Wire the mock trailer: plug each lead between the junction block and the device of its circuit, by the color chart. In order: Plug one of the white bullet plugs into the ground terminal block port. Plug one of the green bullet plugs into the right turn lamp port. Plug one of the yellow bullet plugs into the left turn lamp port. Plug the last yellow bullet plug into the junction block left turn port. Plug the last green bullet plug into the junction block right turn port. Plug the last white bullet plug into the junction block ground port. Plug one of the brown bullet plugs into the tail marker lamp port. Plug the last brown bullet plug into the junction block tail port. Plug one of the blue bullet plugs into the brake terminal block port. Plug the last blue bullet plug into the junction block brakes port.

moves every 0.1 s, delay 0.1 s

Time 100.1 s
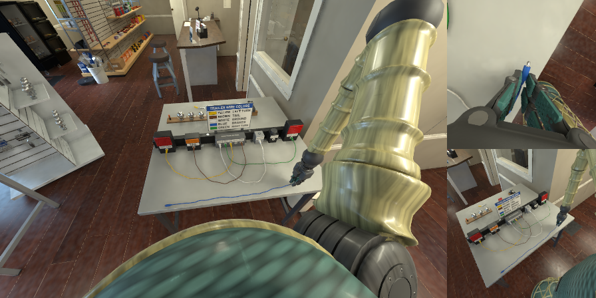C549 R606697363500600500533500405011e603519359

R499496544499475499500
R498498545500475500500
R498498544501476500500e507507500
R498498544501476500500e509509500
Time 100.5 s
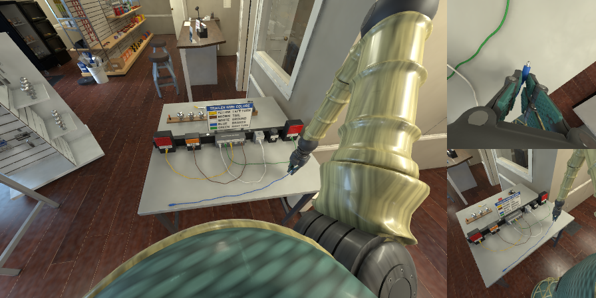C549 R605694381500600499565499424011e599517359

R497498544500475500500
R497498545500475500500
R497499545501476500500
R498499544501476500500
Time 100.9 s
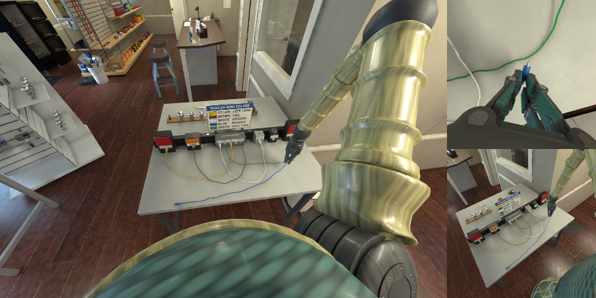C549 R604693401500600499589499454011e603522360

R498499543501475500500
R496500543501475500500
R496503541501477500500
R496504537500480500500e512526504
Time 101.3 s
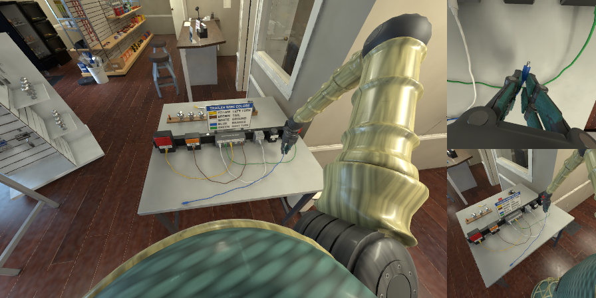C549 R603693421500600500600500491011e609531361

R497504527500487500500
R498503517501493500500
R498501508
hold
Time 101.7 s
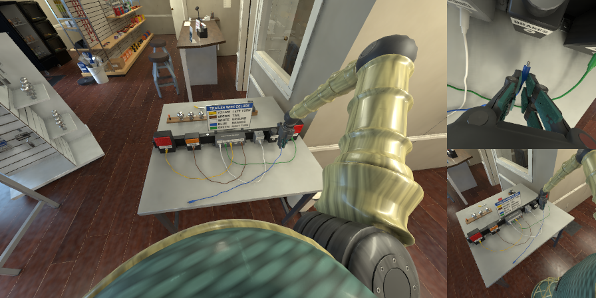C549 R602696433500600499599500513011e611540363

hold
hold
hold
hold
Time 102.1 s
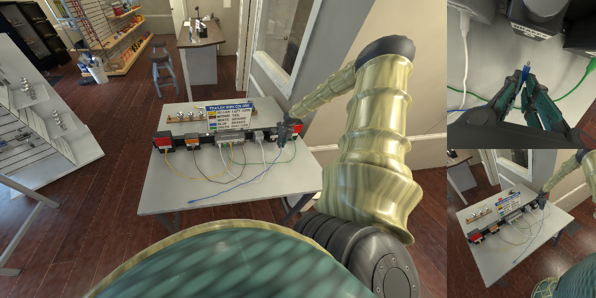C549 R601696434500600500599500513011e610540363

hold
hold
R500500500
hold
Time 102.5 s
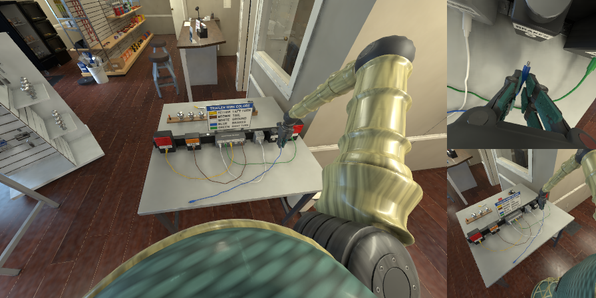C549 R602695434500600500599500513011e612540364

hold
hold
hold
R494504506
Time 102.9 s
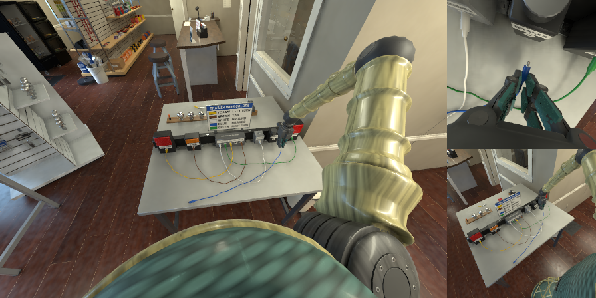C549 R602696434500600500599500513011e611540363

R489511514
R490511516
R493507515
R496503511
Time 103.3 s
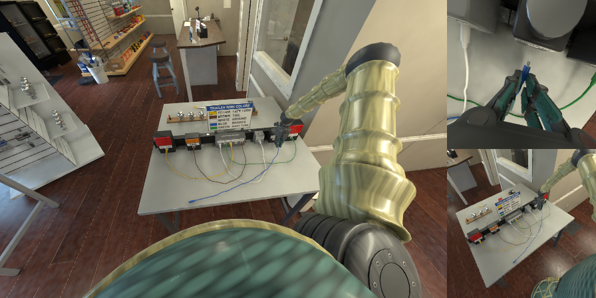C549 R599699439500600500599500513011e608545367

R498500508
R498498508
R497498508
R497498508
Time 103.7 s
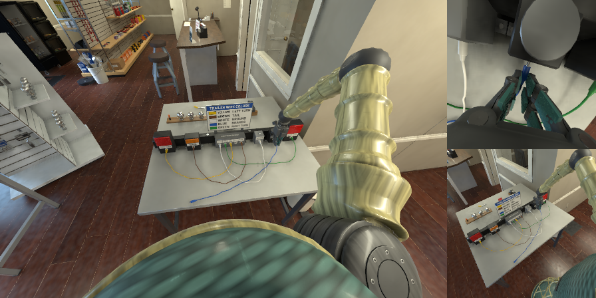C549 R598700444500600500599500513011e606548369

R498498508
R497498510
R496498511
R496498511
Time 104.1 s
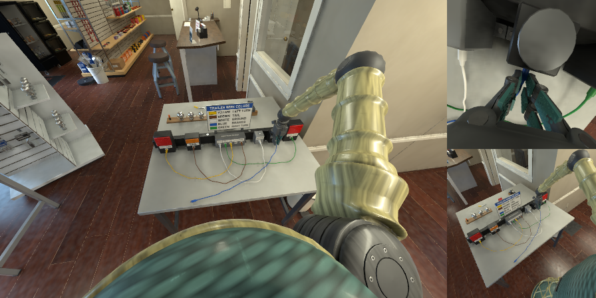C549 R598700446500600498599500513011e605550370

hold
hold
R497498502
R498498498
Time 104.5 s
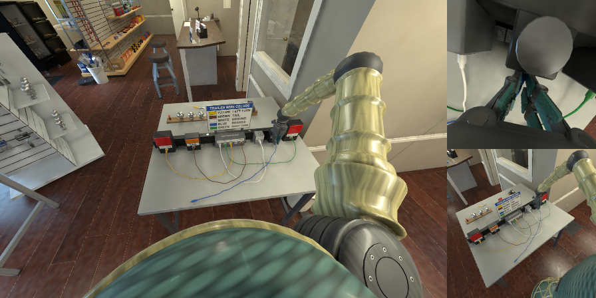C549 R597701447501600498599500513011e604551371

R498497497
R499497497
hold
hold
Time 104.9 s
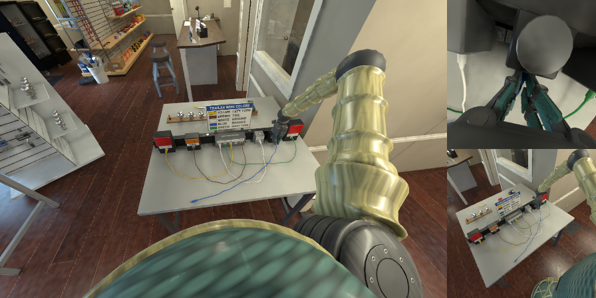C549 R597701446500600500599500512011e604549369

R497497498
hold
hold
R498498498500500500511
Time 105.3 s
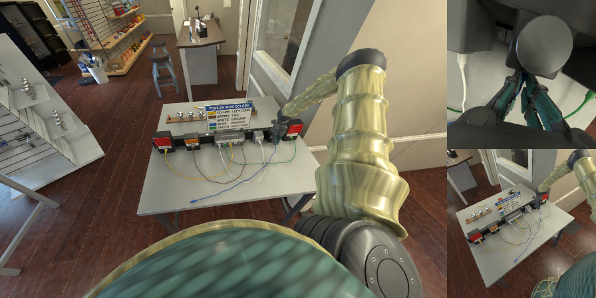C549 R595701445500600500599500513011e602548368

R498499499
hold
hold
hold
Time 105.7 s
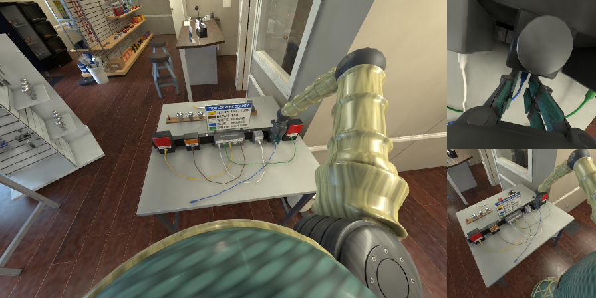C549 R595701446500600500599500513022e601548369

hold
hold
hold
hold
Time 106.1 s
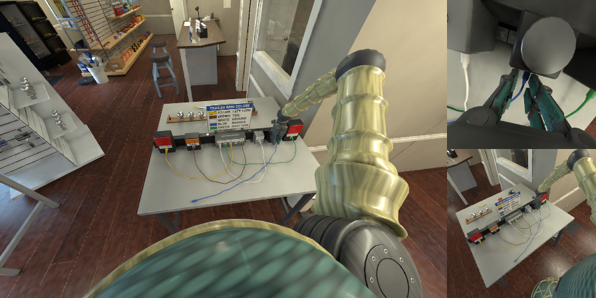C549 R597700447500600500599500513023e605549370

hold
R501500500
R501499500
R500499500
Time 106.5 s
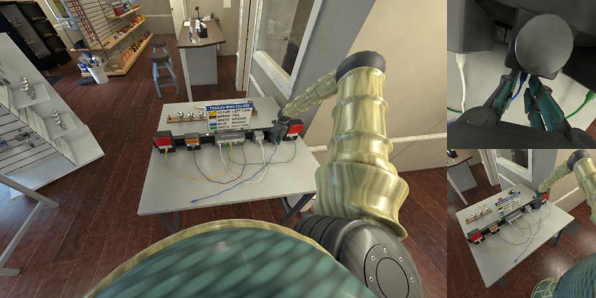C549 R597701446500600500599500513022e604550369

R499499499
hold
hold
hold
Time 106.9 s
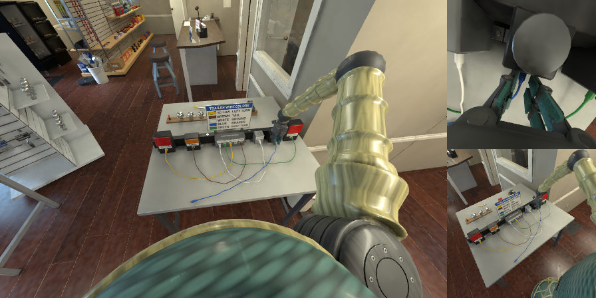C549 R597701446500600500599500513023e604550369

R497489496
R492480490500498500506e506482492
R478481479500492500500
R464488468500486500519
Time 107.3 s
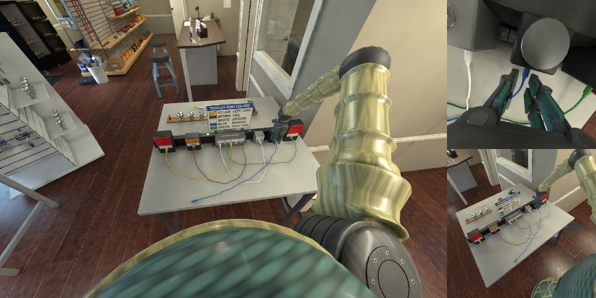C549 R597697445500600500599500514024e607546368

R454493463500483500500
R450496461500481500517
R449497460499481499500e475480503
R453498462499482499500e477484503
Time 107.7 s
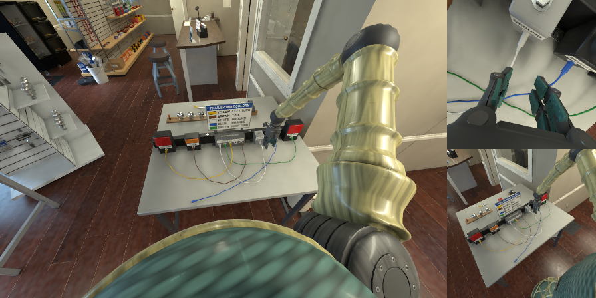C549 R577693429500600501593500538054e598533367

R471499476499489500500e494494500
Re514505497
R502502500e525510494
R502501501500500501500e526510493
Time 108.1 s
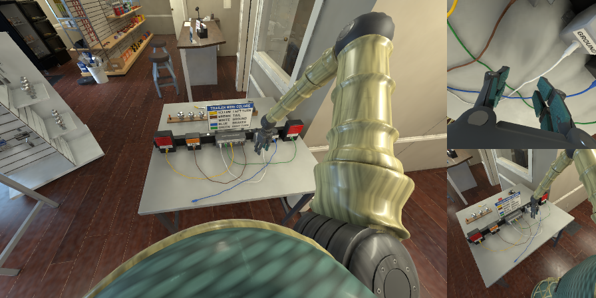C549 R566693420501600500585499553057e595530368

R498499500e524512494
R491498495500498500503e518509495
R474498480500491500500e499499500
R457498466500484500500e477489506
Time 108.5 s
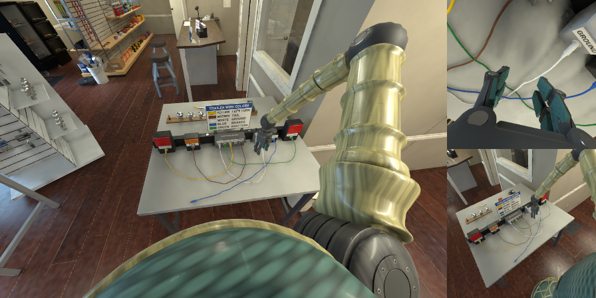C549 R563693418500600500584500554058e601534365

R449498460500482500500e465485509
R448498459500481499500e462487509
R448498459500481500500e459490509
R450499460500481500500e457490508
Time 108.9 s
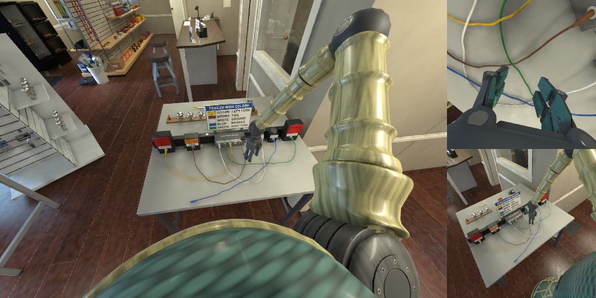C549 R543693402500600500567500574060e585527368

R454500462499481500500
R455501462499481501500
R453501462499481501500e444491502
R449498460500481500500e446494500
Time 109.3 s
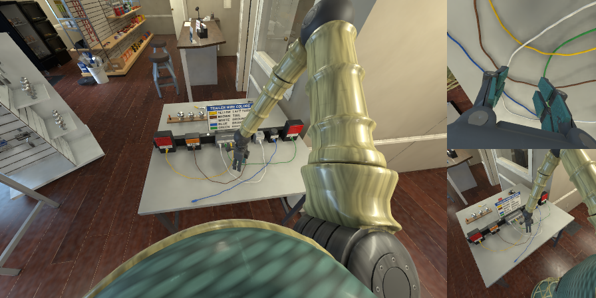C549 R522692386500600500542500591060e563522372

R449497459500482500500e449496499
R450498459500482500500e450498498
R452500461499481500500e452501496
R452501462499481500500e454503495
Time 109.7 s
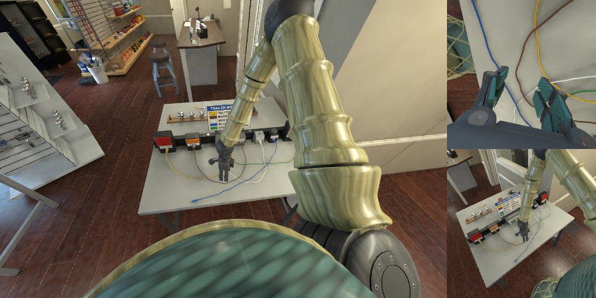C549 R501692369501600501515499599060e540520372

R451501462500481501500
R451503461500482501500
R455509464499483500500
R462514470499485500500
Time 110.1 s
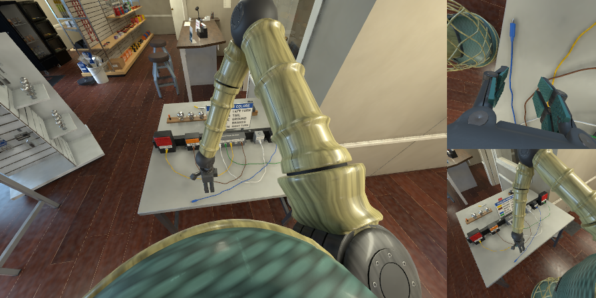C549 R479692351500600501485499599060e518522369

R474515479500490500500
R485511488500496501500
R494505495500499501500
hold
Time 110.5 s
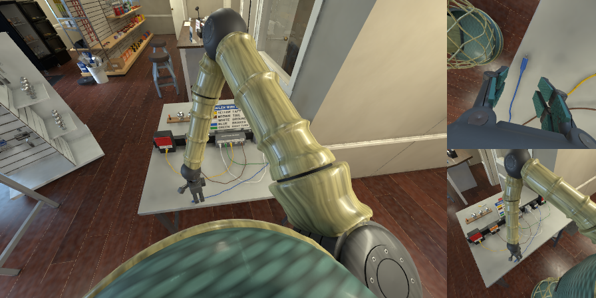C549 R467698341501600500470500595060e503528366

hold
hold
hold
R499499500
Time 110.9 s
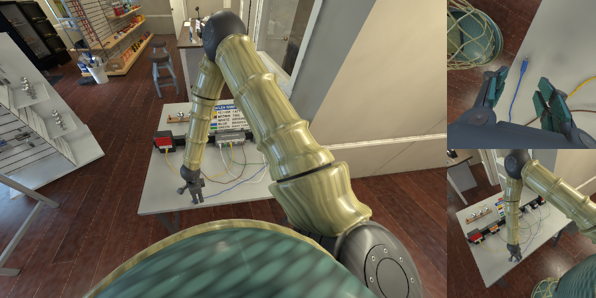C549 R466698341500600500470500595060e503529367

R498498500
hold
hold
hold
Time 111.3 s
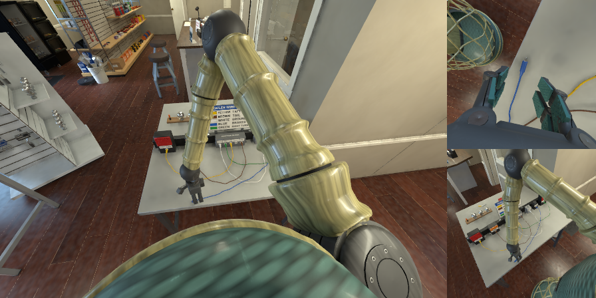C549 R466698341500600500470500595060e502528366

R499509499500500500460
R499518499
R499520499
R499517500500499500500
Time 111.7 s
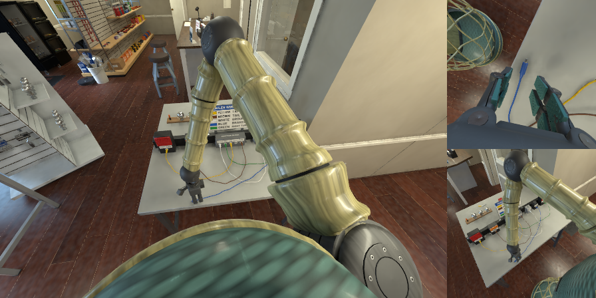C549 R465702341500600500470500595034e501532368

R500514499
R500510499
R500505499
hold
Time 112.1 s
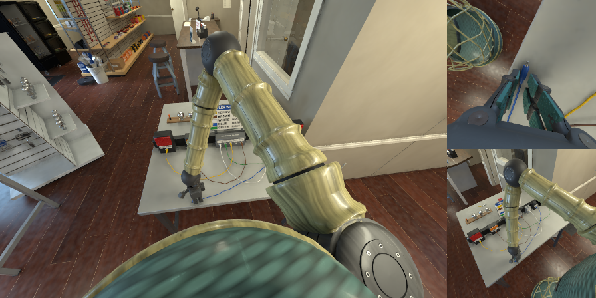C549 R465708340500600500469500595020e500539370

hold
hold
R500500500
R500500500500500500480
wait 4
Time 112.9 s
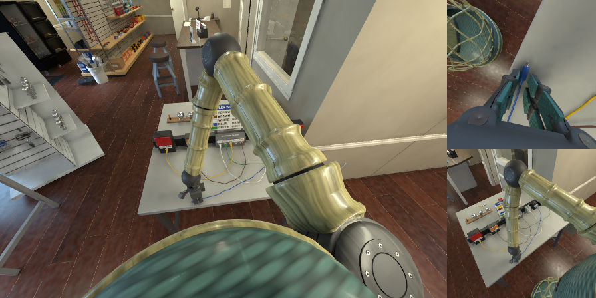C549 R465709340500600500469500595020e500540370

hold
hold
hold
hold
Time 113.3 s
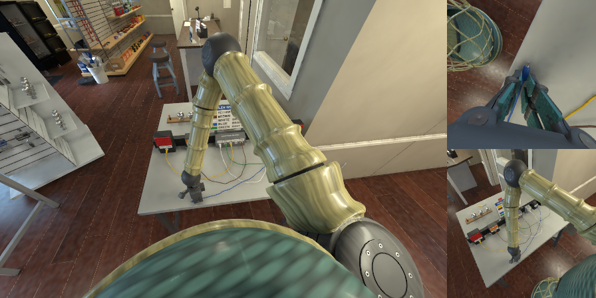C549 R465709340500600500469500595011e500540370

hold
R500489500500502500500
R502477502500506500500
R509469510500513500500e523470498
R517467520500519500500
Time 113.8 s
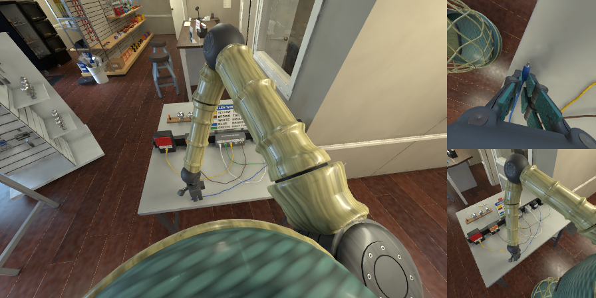C549 R466702341500600500476500597011e502535369

R527478531499523500500
R533491539499524500500
R536498542500525500500e547498511
R536499542501525500500e547500510
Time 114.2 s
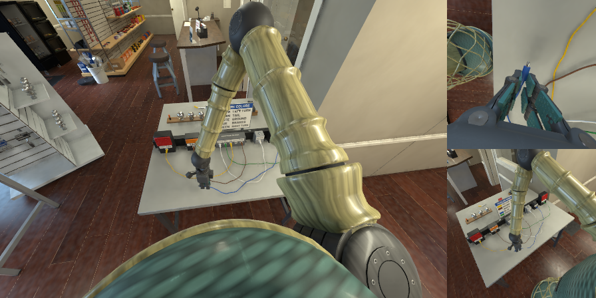C549 R478694356500600499511501599011e520525371

R536499542501525500500e544501507
R536499542500525499500e543501505
R535499541500525499500e543503504
R535499542501524500500e543504503
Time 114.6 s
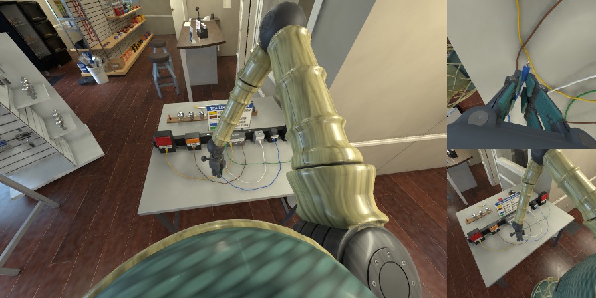C549 R495694375500600499548501588011e541525374

R536499542501524500500e542505502
R536499542500525500500e541506501
R535498542500525500500e538507499
R535499542501524500500e535508498
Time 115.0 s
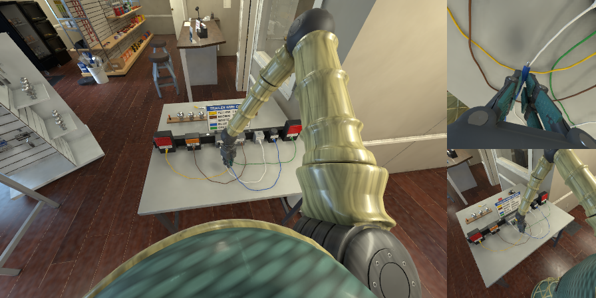C549 R510694394500600499577501563011e561528375

R534500542501524499500e532510499
R532500543501524499500
R526502543501523500500
R519504540500520500500
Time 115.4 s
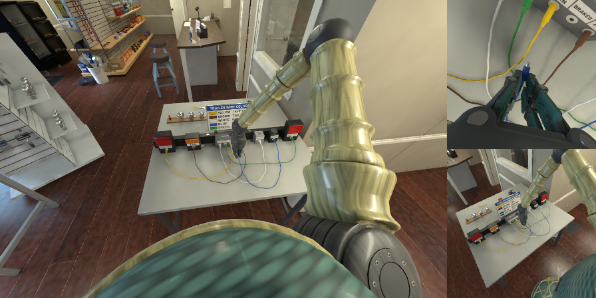C549 R525694413500600500595500530011e575533375

R512504530500513500500
R506504520501507500500e504510502
R501501510e501505501
hold
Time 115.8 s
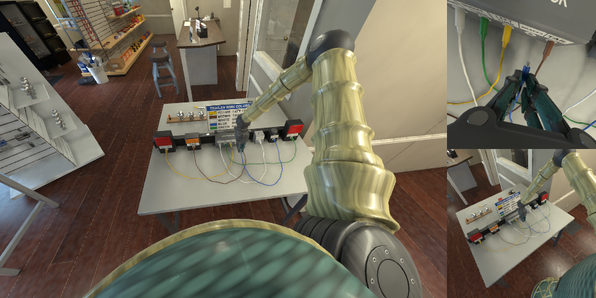C549 R530696425500600500599500513011e580539376

R499499499
hold
hold
hold
hold
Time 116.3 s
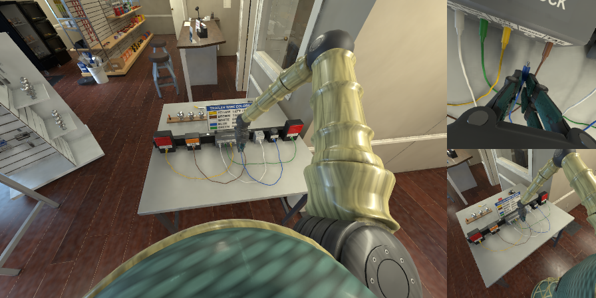C549 R530696425500600500599500513011e580539376

R499499499
hold
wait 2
R495506507
R490512514
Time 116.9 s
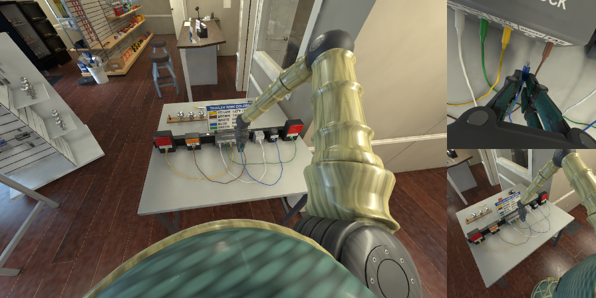C549 R530696425500600500599500513011e580539376

R490512516
R493508515
R496503512
R498500509
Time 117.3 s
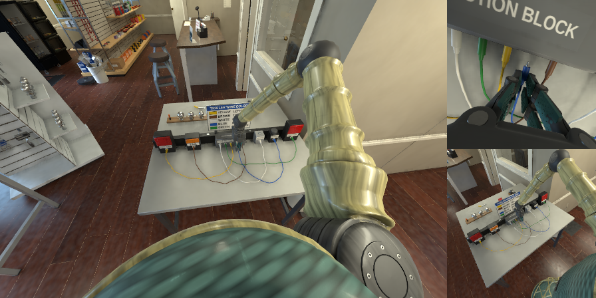C549 R527701432500600499599500513011e576546379

R498498508
R498499508e501505501
R498500507e502506501
R499499508
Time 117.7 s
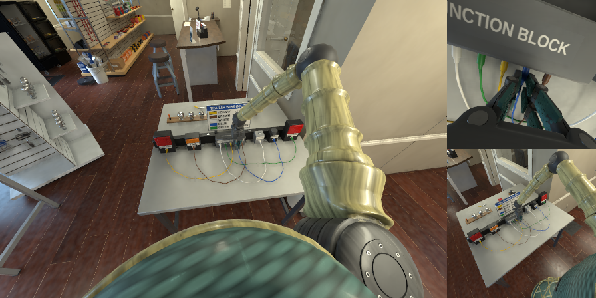C549 R526701436500600500599500513011e576548380

R498499510
R497499510
R498499507
R498499507
